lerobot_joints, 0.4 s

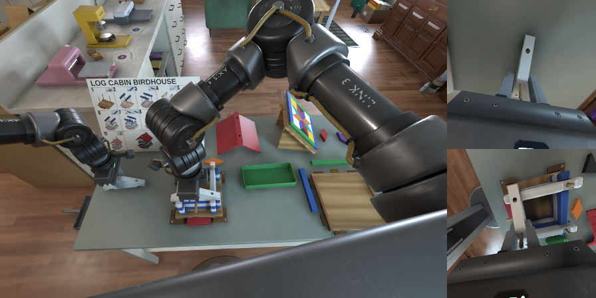R joints 99 -8 -112 113 -65 -1 -52, 365 22 153, 1 1 -100, 99 -17 0, 17. L joints 89 32 -125 93 -54 -2 -125, 517 288 44, 0 -1 -100, -100 9 0, 30. Torso joints 783. Base. Head -12 54. Camera 121 -15 689, 58 -12 -81, -21 -98 0
{"right_j1.pos": 99.2, "right_j2.pos": -7.8, "right_j3.pos": -111.9, "right_j4.pos": 112.5, "right_j5.pos": -64.9, "right_j6.pos": -0.7, "right_j7.pos": -51.6, "right_grip.pos": 16, "left_j1.pos": 89.2, "left_j2.pos": 32.5, "left_j3.pos": -125.0, "left_j4.pos": 92.9, "left_j5.pos": -54.3, "left_j6.pos": -2.3, "left_j7.pos": -125.4, "left_grip.pos": 27, "t1.pos": 783.0, "forward.pos": 0.0, "left.pos": 0.0, "turn_left.pos": 0.0, "pan.pos": -12.0, "tilt.pos": 54.0}

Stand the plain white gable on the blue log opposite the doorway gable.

{"right_j1.pos": 99.0, "right_j2.pos": -8.1, "right_j3.pos": -112.1, "right_j4.pos": 112.1, "right_j5.pos": -65.0, "right_j6.pos": -0.4, "right_j7.pos": -51.7, "right_grip.pos": 27, "left_j1.pos": 89.2, "left_j2.pos": 32.5, "left_j3.pos": -125.0, "left_j4.pos": 92.9, "left_j5.pos": -54.3, "left_j6.pos": -2.3, "left_j7.pos": -125.3, "left_grip.pos": 8, "t1.pos": 783.0, "forward.pos": 0.0, "left.pos": 0.0, "turn_left.pos": 0.0, "pan.pos": -12.0, "tilt.pos": 54.0}
